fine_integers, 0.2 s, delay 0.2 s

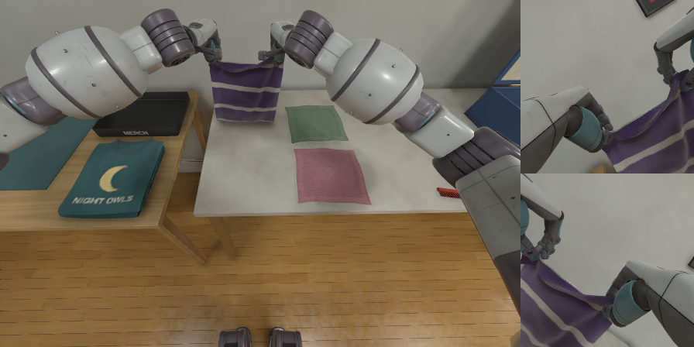R 881 -52 319, 50 8 -86, 85 12 51, 0, tips 19 52 151, 26 68 154, 6 67 154. L 881 149 324, 51 -7 -86, -85 10 -52, 0, tips 19 -51 152, 28 -70 155, 5 -66 154. Base. Head 0 54. Camera 192 0 624, 58 0 -81, 0 -100 0
88112,-5202,31851,17948,20680,5741,0,1930,5184,15133,2576,6830,15364,639,6720,15356,88103,14939,32405,-18057,20466,-5806,0,1939,-5144,15200,2765,-6956,15498,520,-6644,15391,0,0,0,7,9498

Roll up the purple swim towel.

83516,-5233,27984,18058,20822,5479,0,2609,8277,13664,2872,4658,14406,627,5738,14886,83610,14880,28462,-18141,20613,-5530,0,2608,-8480,13610,2882,-4405,14342,648,-5560,14841,-2,5,-3,7,9524
